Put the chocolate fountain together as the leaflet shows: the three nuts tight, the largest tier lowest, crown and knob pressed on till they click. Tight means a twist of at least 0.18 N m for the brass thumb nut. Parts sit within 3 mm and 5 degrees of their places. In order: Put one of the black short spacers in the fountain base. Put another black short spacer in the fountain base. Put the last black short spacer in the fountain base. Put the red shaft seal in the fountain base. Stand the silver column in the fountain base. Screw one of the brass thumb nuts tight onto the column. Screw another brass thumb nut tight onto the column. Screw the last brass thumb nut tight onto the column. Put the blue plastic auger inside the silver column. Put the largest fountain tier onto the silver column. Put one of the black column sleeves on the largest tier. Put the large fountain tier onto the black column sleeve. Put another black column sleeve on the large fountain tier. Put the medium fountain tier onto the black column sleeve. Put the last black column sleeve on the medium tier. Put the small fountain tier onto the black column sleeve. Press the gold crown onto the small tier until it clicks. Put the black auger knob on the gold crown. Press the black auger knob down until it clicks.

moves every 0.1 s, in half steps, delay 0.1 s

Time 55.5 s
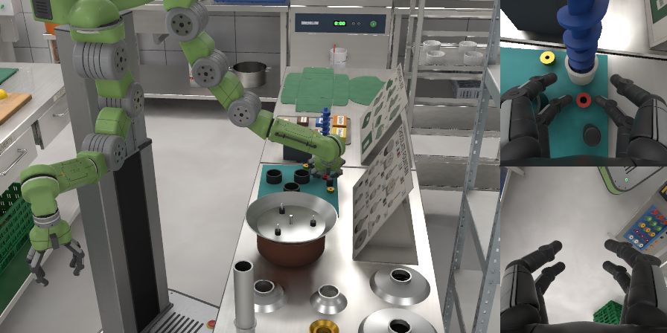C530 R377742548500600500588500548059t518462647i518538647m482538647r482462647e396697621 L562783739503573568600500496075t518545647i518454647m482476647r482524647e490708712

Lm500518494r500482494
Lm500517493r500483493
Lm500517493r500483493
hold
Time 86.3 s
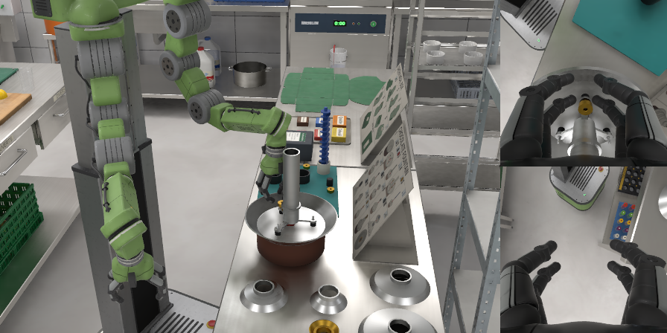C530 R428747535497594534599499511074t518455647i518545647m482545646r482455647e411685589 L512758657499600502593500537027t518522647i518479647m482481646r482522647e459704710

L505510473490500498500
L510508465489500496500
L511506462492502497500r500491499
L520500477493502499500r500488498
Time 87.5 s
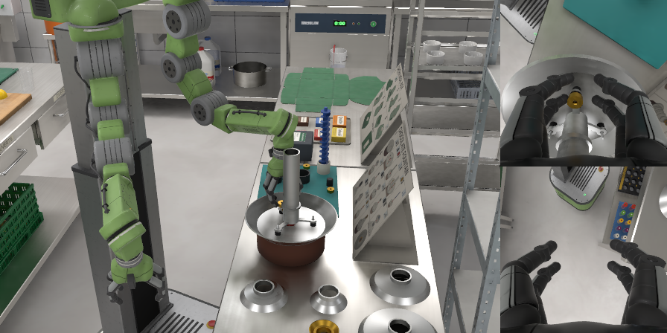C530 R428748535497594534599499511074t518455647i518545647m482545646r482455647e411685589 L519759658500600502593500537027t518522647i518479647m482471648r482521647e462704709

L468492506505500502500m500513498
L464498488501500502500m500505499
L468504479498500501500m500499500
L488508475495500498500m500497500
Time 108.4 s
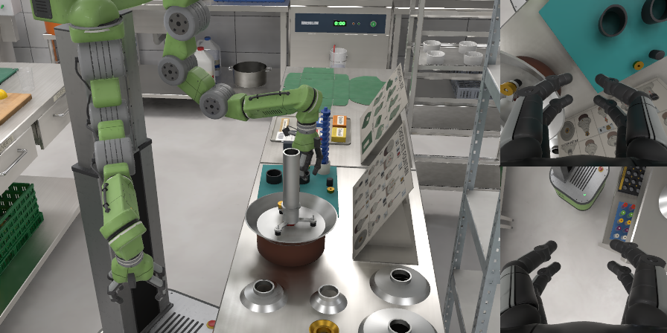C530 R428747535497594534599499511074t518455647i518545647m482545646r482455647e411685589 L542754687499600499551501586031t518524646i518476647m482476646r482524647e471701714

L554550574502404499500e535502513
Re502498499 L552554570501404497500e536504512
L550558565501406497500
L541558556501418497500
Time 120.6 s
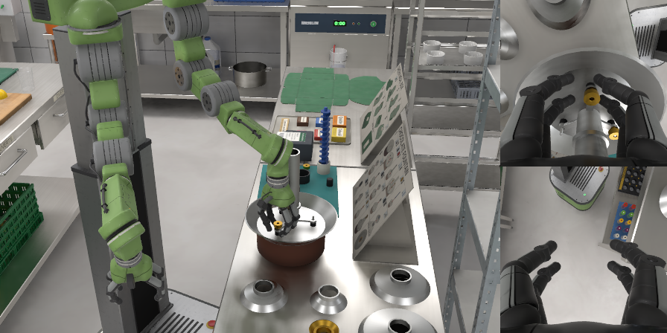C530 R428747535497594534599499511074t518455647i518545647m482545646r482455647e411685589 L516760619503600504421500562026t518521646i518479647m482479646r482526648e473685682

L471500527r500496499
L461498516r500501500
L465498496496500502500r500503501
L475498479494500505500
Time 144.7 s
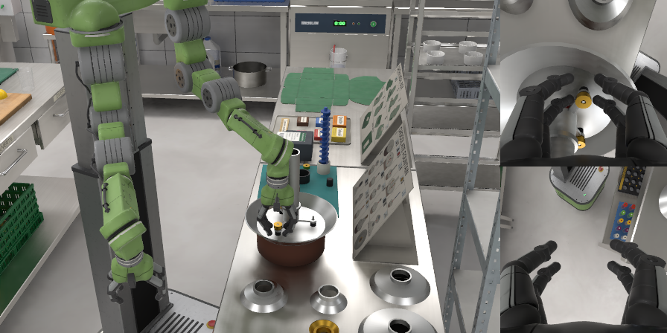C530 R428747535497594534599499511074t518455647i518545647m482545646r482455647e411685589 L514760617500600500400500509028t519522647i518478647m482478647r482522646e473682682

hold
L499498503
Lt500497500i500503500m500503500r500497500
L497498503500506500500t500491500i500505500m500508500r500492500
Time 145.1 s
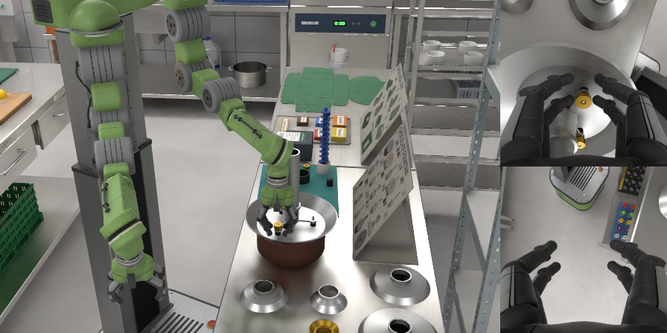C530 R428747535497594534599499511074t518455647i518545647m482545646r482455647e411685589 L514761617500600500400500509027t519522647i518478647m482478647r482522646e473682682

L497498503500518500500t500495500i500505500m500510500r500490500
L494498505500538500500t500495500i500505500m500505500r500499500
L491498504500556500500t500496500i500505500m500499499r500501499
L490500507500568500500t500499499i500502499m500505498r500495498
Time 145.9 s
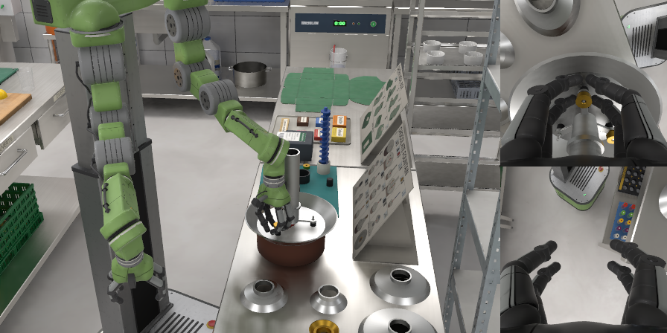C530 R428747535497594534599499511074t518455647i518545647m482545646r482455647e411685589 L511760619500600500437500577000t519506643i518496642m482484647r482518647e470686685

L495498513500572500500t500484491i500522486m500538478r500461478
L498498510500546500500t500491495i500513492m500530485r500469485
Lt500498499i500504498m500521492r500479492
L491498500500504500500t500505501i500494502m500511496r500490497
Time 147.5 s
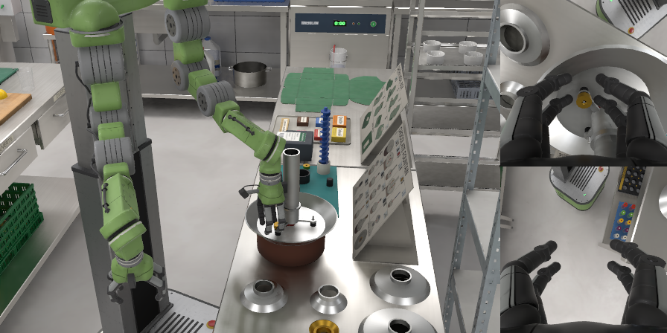C530 R428747535497594534599499511074t518455647i518545647m482545646r482455647e411685589 L509759620500600500475500597032t519524647i518476647m482476647r482524647e469687686

L497482503
L499484503
Li500499500
hold
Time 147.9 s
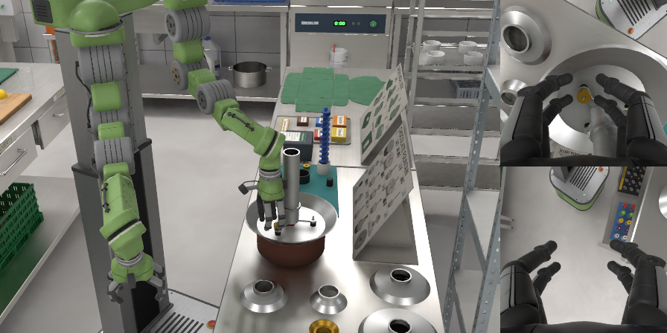C530 R428747535497594534599499511074t518455647i518545647m482545646r482455647e411685589 L509756620500600500475500597032t519524647i518477646m482476647r482524647e469686687

L499498503
hold
hold
L498486496501502502500
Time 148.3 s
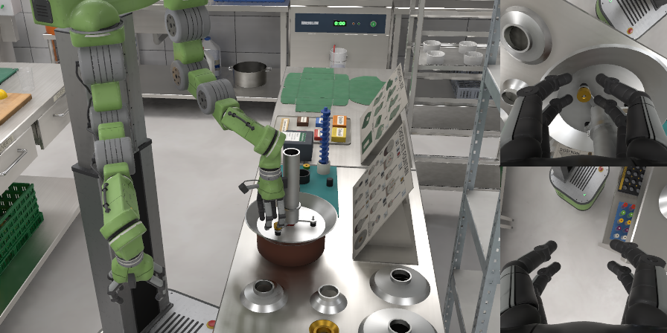C530 R428747535497594534599499511074t518455647i518545647m482545646r482455647e411685589 L509755620500600500475500597033t519524647i518476647m482476647r482524647e469685687

L497470488499504503500
L507456464498510505500
L524446438499518507500
L546438432499526512500
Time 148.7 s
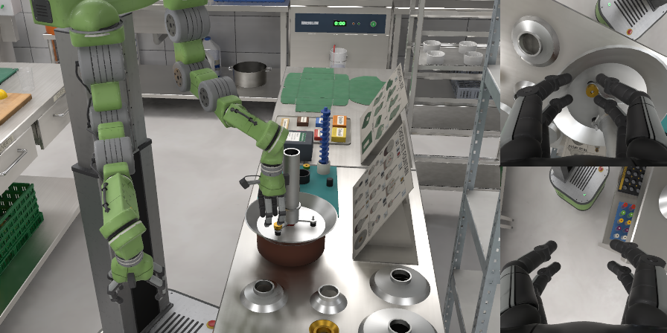C530 R428747535497594534599499511074t518455647i518545647m482545646r482455647e411685589 L511747612497600500482500598033t519524647i518476647m482476647r482524647e474679678

L567434445498534514500
L590434480499538516500
L602436516499540518500
L600444553499538516500
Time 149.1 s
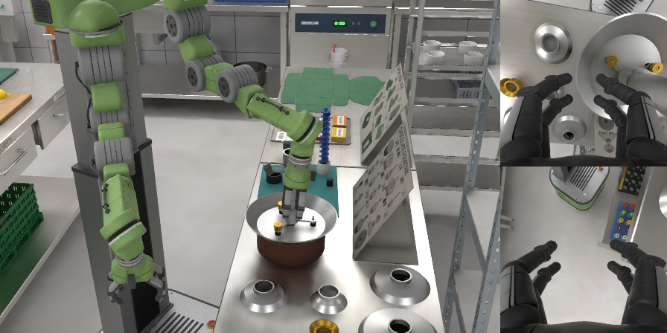C530 R428748535497594534599499511074t518455647i518545647m482545646r482455647e411685589 L529734606484599504510498599033t519524647i518476647m482476647r482524647e492663666

L588454580498532514500
L569468600501524511500
L554478612501518506500
L534494621501514502500
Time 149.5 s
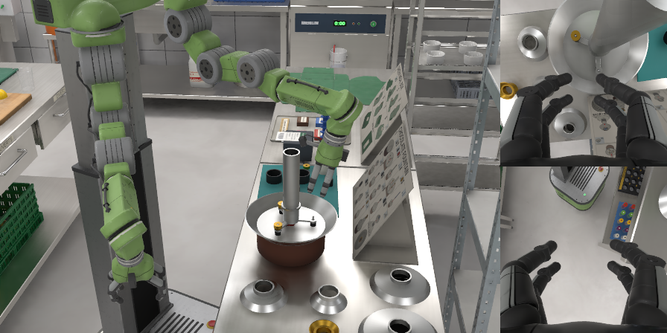C530 R428747535497594534599499511074t518455647i518545647m482545646r482455647e411685589 L545727626476597507530501595033t519524647i518476647m482476647r482524647e503658673

L517504627501508497500
L504516628500504496500
L495524628500502496500
L488530627499500494500
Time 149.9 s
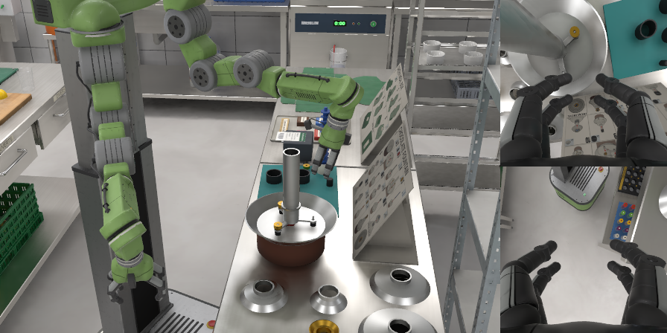C530 R428747535497594534599499511074t518455647i518545647m482545646r482455647e411685589 L548730653479598507534501594033t519524647i518476647m482476647r482524647e496666691

L483534625498498492500
L480540624500496491500
L479542622500494491500
L479544620498492492500
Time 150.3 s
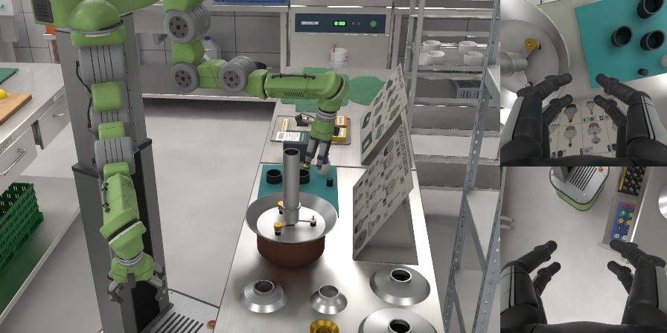C530 R428747535497594534599499511074t518455647i518545647m482545646r482455647e411685589 L545738680486599504532501595033t519524647i518476647m482476647r482524647e483677707

L478546618498490492500
L478548618500490491500
L478550618500490491500
L480552618500488491500
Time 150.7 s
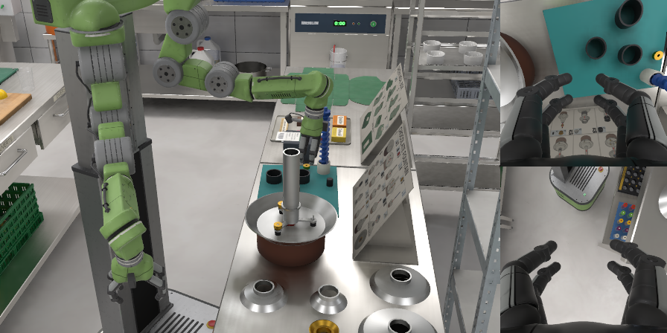C530 R428747535497594534599499511074t518455647i518545647m482545646r482455647e411685589 L541749705492600501525501597033t519524647i518476647m482476647r482524647e470685718

L480552615500488491500
L485554615500486491500
L492554616501484493500
L501554616502482495500
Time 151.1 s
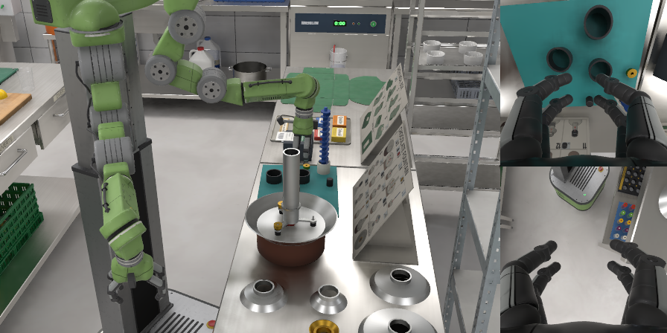C530 R428747535497594534599499511074t518455647i518545647m482545646r482455647e411685589 L538760730497600500515501599033t519524647i518476647m482476647r482524647e464692723

L511554614502482495500
L515554603501484497500
L514550588501486497500
L509544558504490498500
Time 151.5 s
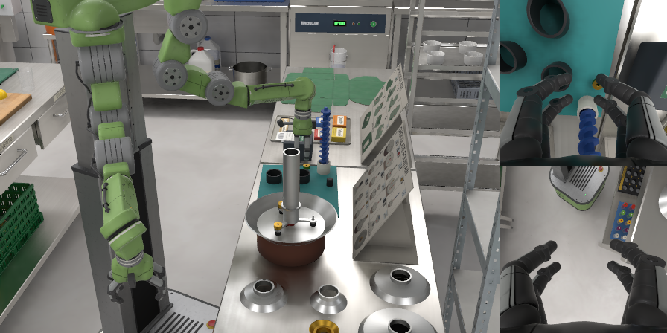C530 R428747535497594534599499511074t518455647i518545647m482545646r482455647e411685589 L541772753499600499503501600033t519524647i518476647m482476647r482524647e470696729

L505538524504494498500
L502522508
hold
L500500500
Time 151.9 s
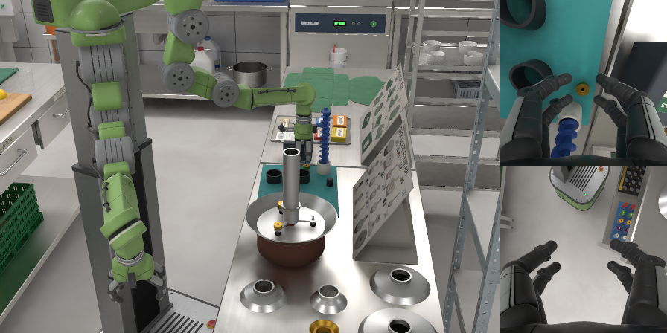C530 R428747535497594534599499511074t518455647i518545647m482545646r482455647e411685589 L542778756499600500501500600033t519524647i518476647m482476647r482524647e472698731

hold
Le503488501
L498506501
L498516501
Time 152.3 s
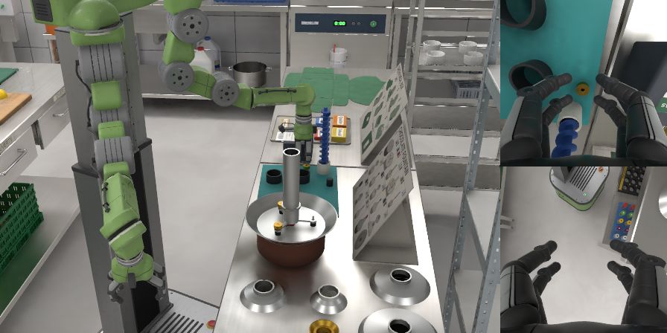C530 R428747535497594534599499511074t518455647i518545647m482545646r482455647e411684589 L542778756499600500501500600033t519524647i518476647m482476647r482524647e472697731

L497526499
L497526499499498498500
L497526499
L497520499
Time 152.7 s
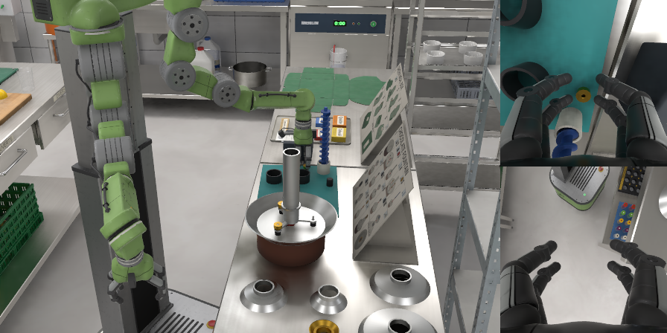C530 R428747535497594534599499511074t518455647i518545647m482545646r482455647e411684589 L542784756499600500500500600033t519524647i518476647m482476647r482524647e473698731

L498510501
hold
hold
Lt500495500i500505500m500505500r500495500
Lt500494500i500506500m500515496r500485496
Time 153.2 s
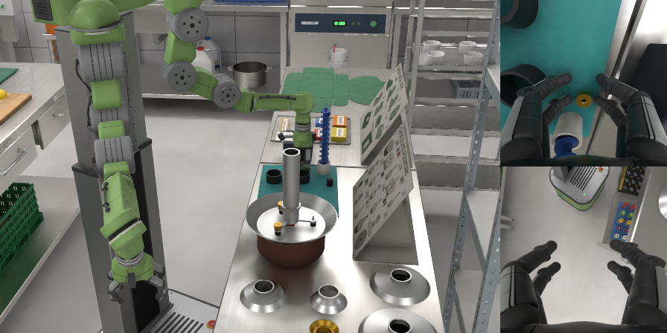C530 R428747535497594534599499511074t518455647i518545647m482545646r482455647e411684589 L541786756500600500500500600032t519524647i518476647m482476647r482524647e473699731

Lm500518494r500482494
Li500503500m500517493r500483493
Lm500517493r500483493
hold
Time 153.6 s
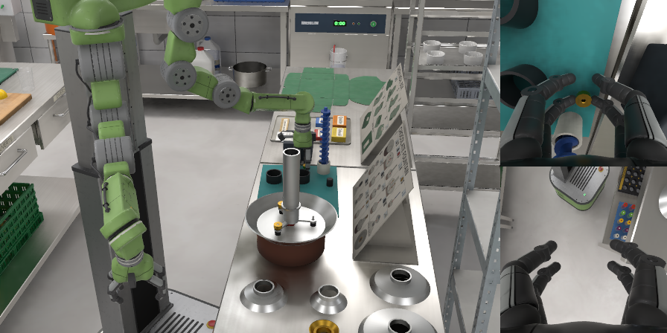C530 R428747535497594534599499511074t518455647i518545647m482545646r482455647e411684589 L541786756500600500500500600021t519518647i518482647m482482646r482518646e473699731

hold
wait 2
L498484501
L498466501
L495450494500504500500
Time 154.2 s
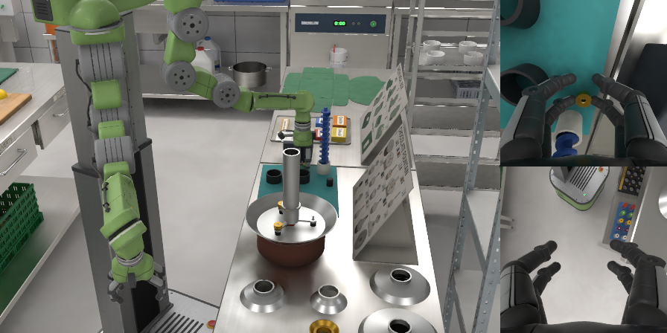C530 R428747535497594534599499511074t518455647i518545647m482545646r482455647e411684589 L542782756500600500500500600021t519518647i518482647m482482646r482518645e472698730

L489444481500508500500
L483448453499516498500
L479458426499524498500
L489470406500528500500
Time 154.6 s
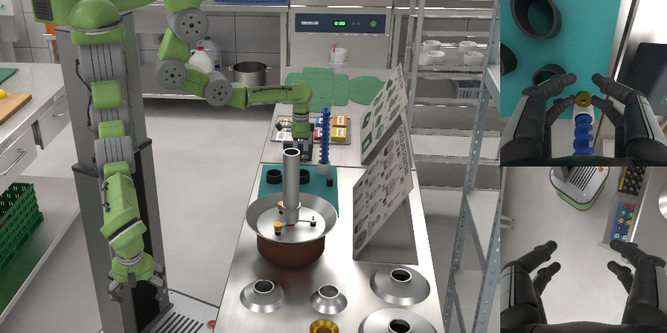C530 R428747535497594534599499511074t518455647i518545647m482545646r482455647e411684589 L538771746502600501511499599021t519518647i518482647m482482646r482518645e464695726

L506480394498530501500
L519490390498532501500
L526496391498532501500
L530498389498532501500
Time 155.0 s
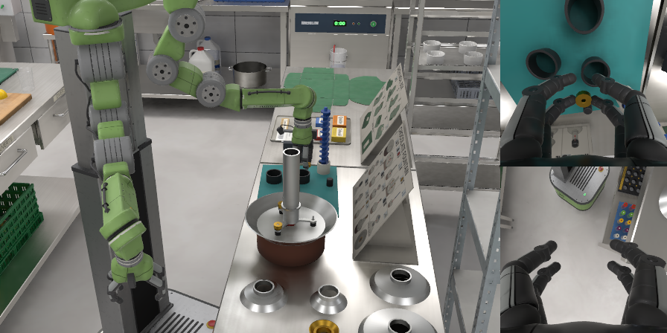C530 R428747535497594534599499511074t518455647i518545647m482545646r482455647e411684589 L541768722501600501534499594021t519518647i518482647m482482645r482518645e464694722

L531500391498530501500
L528502403498526501500
L525502420498522501500
L520502442498516501500
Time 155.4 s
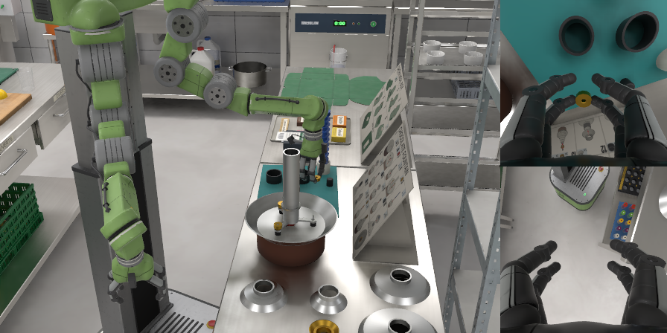C530 R428747535497594534599499511074t518455647i518545647m482545646r482455647e411684589 L548768701500600501552499585021t519518647i518482647m482482645r482518645e473693716

L512502464498510501500
L505500482498506501500
hold
hold
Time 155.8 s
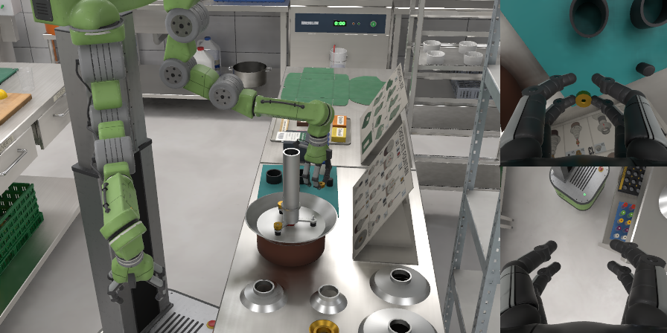C530 R428747535497594534599499511074t518455647i518545647m482545646r482455647e411684589 L549769695500600501556500583021t519518647i518482647m482482645r482518645e476693715

hold
L499498503499500498500 B500498503
B501493513
B503486528
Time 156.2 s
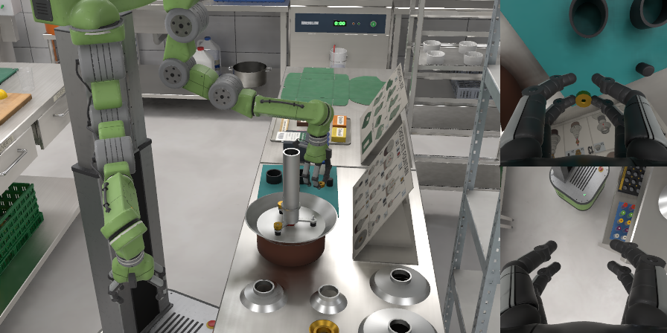C530 R430747535497594534599499512074t518455647i518545647m482545646r482455647e412684588 L549769697500600500555500584021t519518647i518482647m482482645r482518645e475693715

B505478542
B506472554
B508467563
B509464569
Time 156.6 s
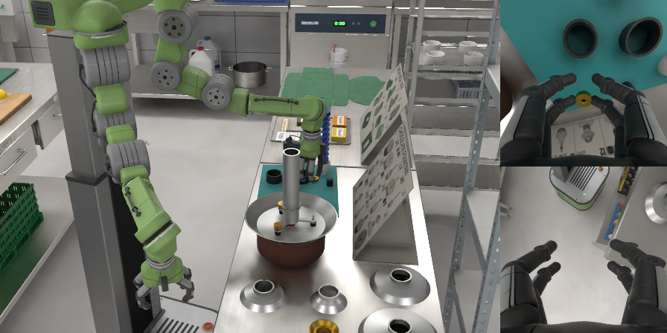C530 R451747529491594533596499527074t518455647i518545647m482545646r482455647e425684578 L543769708500600500541500591021t519518647i518482647m482482645r482518645e467693714

B509463572
B509463572
B509464569
B508467563
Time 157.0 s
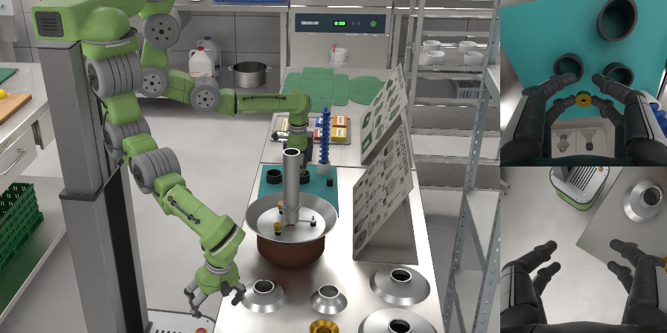C530 R481747525484594530588499548074t518455647i518545647m482545646r482455647e445684569 L532769720500600500521500598021t519518647i518482647m482482645r482518645e456693710

B506473553
B505479542
B503485529
B501493514
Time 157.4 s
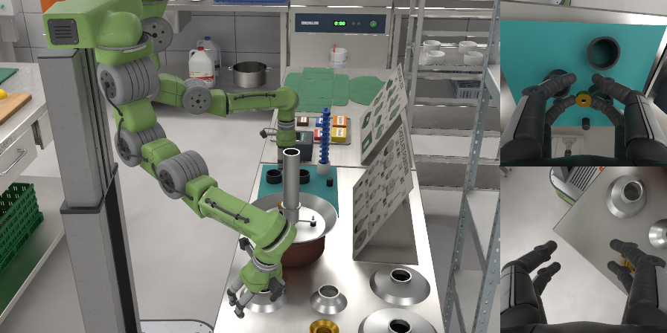C530 R499748527481594528581499559074t518455647i518545647m482545646r482455647e457684565 L524769726500600501508499600021t519518647i518482647m482482645r482518645e450693707

hold
hold
hold
hold
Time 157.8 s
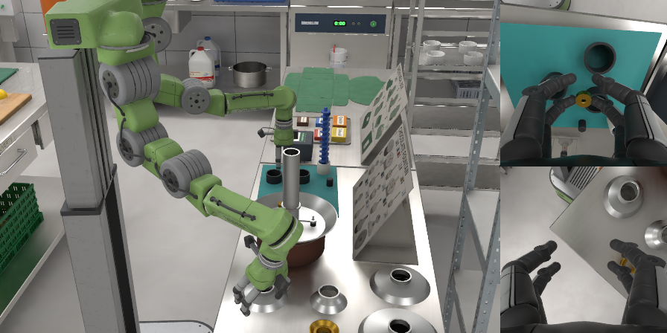C530 R499747528481594528581499559074t518455647i518545647m482545646r482455647e458684565 L523769728500600500507500600021t519518647i518482647m482482645r482518645e450693707

hold
hold
hold
hold
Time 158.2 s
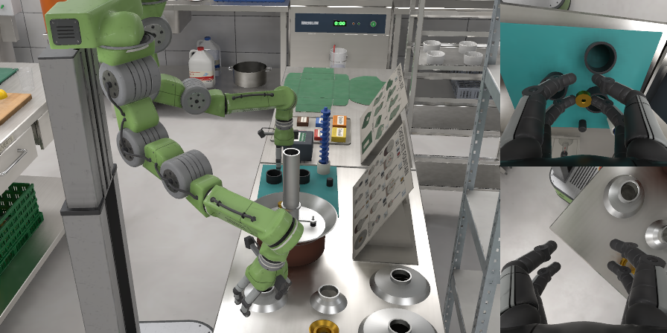C530 R500748527480594528581499559074t518455647i518545647m482545646r482455647e458684565 L524769727500600501507499600021t519518647i518482647m482482645r482518645e450693706

hold
L507492491500486500500
L521484474500470500500
L539474453498450500500
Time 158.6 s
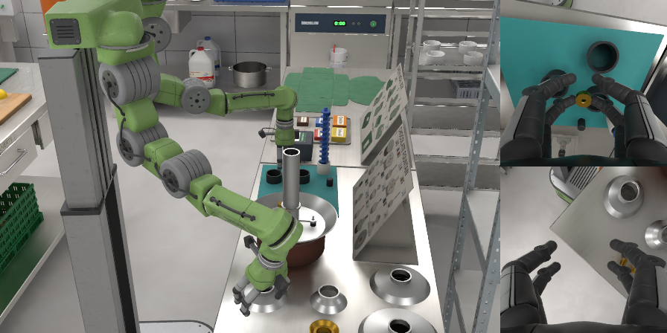C530 R499747528481594528581499559074t518455647i518545647m482545646r482455647e458684565 L526767724500600501496499600021t519518647i518482647m482482645r482518645e452692706

L548468436498430500500
L555462423500416500500
L556460415500408500500
L552462413498406498500e549470472
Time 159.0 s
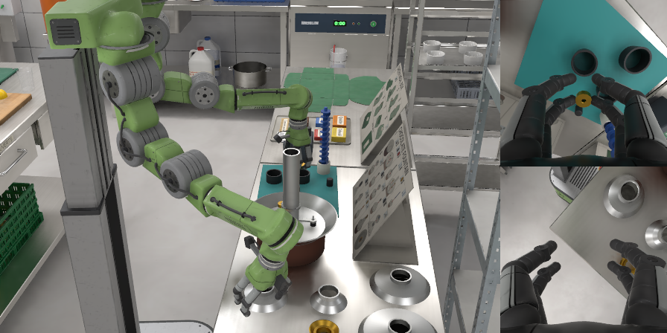C530 R500747527480594528581499559074t518455647i518545647m482545646r482455647e458684565 L537760708500600501440499580020t519518647i518482647m482482645r482518645e461685702

L546466412498406498500e543478470
Re502498498 L539470409498404500500e541488468
L535472409498404500500
L531474406498404498500
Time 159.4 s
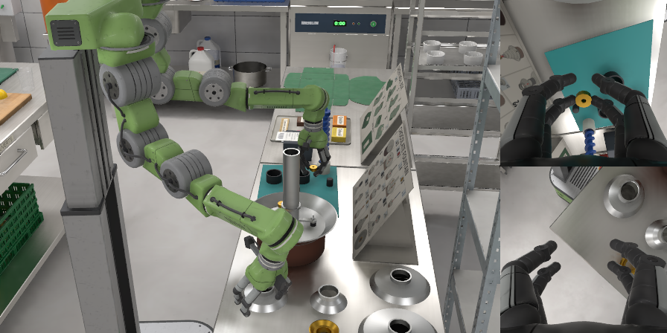C530 R499747527481594528581499559074t518455647i518545647m482545646r482455647e458684565 L547753688500600500402500521020t519518647i518482647m482482645r482518645e470681694

L525476406498404498500
L519480405498404500500
L513482403498404500500
L505486400500406500500
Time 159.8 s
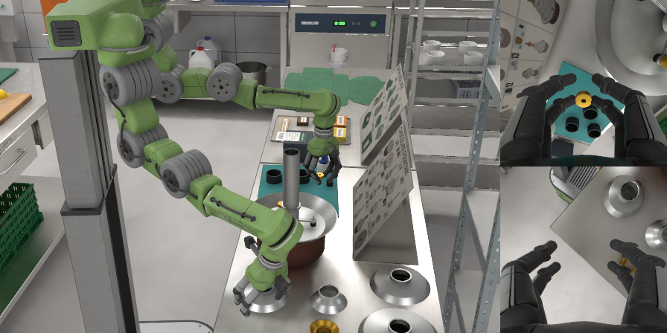C530 R500747527481594528581499559074t518455647i518545647m482545646r482455647e458684565 L552749666500600500413500451020t519518647i518482647m482482645r482518645e478672685

L497490399500406498500
L485494398498406498500
L477498399498408498500
L472504413498418500500
